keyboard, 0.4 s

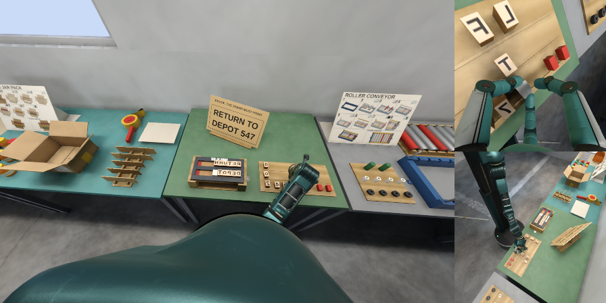R 381 695 308, 54 84 -4, 35 -28 -89, 27, tips 0 -24 152, 14 8 149, -21 12 152. Base. Camera 1554, 0 81 59, 100 0 0

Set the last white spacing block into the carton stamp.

> r5 x18
